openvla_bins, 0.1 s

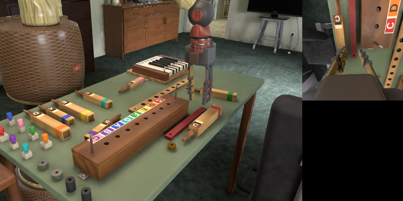R 170 -16 921, 5 92 39, -80 -20 56, 43. Base. Camera 468, 3 -90 -44

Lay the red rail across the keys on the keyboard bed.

128 130 130 127 128 127 53 128 128 128
